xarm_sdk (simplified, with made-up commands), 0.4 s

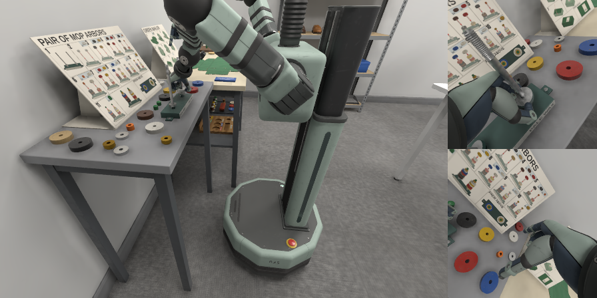R 473 -214 1018, 0 0 -100, 100 0 0, 61, tips 13 -11 103, 13 89 104, 5 37 63, -9 34 56. L 444 -58 866, -10 -38 -92, -97 25 0, 19, tips 14 -17 91, 14 -61 91, 5 -37 54, -9 -36 48. Base. Camera 177 740 1150, 9 -81 -57, -99 -11 0
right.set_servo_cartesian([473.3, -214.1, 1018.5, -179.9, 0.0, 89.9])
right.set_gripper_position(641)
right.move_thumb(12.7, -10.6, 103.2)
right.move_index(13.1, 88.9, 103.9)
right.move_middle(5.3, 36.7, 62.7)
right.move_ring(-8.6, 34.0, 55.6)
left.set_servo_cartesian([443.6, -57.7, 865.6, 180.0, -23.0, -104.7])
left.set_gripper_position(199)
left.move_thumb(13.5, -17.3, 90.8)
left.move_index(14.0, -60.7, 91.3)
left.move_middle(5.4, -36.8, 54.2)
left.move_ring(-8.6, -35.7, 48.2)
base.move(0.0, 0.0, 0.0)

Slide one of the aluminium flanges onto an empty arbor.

right.set_servo_cartesian([473.0, -214.1, 1018.6, -180.0, 0.0, 89.9])
right.set_gripper_position(639)
right.move_thumb(12.5, -10.3, 103.3)
right.move_index(13.4, 89.0, 104.2)
right.move_middle(5.3, 36.1, 62.7)
right.move_ring(-8.8, 34.1, 55.6)
left.set_servo_cartesian([443.8, -57.4, 858.8, 180.1, -23.0, -104.7])
left.set_gripper_position(46)
left.move_thumb(13.7, -21.5, 89.8)
left.move_index(14.7, -56.6, 90.3)
left.move_middle(5.4, -36.9, 54.1)
left.move_ring(-8.6, -35.7, 48.1)
